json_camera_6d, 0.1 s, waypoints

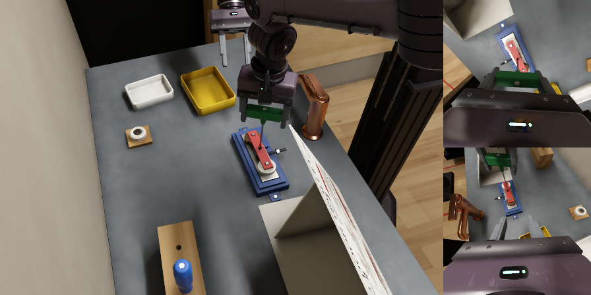R 35 -210 947, 7 100 4, -100 8 -4, 45. L 91 -63 841, 1 63 78, -97 -18 17, 76. Base. Camera 774, -2 -63 -78
{"right": {"position": [0.035, -0.210, 0.947], "rotation": [0.046, 0.039, -0.998, -0.996, 0.077, -0.042], "gripper": 0.045}, "left": {"position": [0.091, -0.063, 0.841], "rotation": [-0.245, 0.757, -0.605, -0.969, -0.182, 0.165], "gripper": 0.076}, "base": [0.000, 0.000, 0.000]}

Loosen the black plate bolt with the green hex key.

{"right": {"position": [0.035, -0.210, 0.946], "rotation": [0.046, 0.040, -0.998, -0.996, 0.077, -0.043], "gripper": 0.045}, "left": {"position": [0.091, -0.063, 0.840], "rotation": [-0.805, 0.469, -0.363, -0.593, -0.623, 0.510], "gripper": 0.066}, "base": [0.000, 0.000, 0.000]}
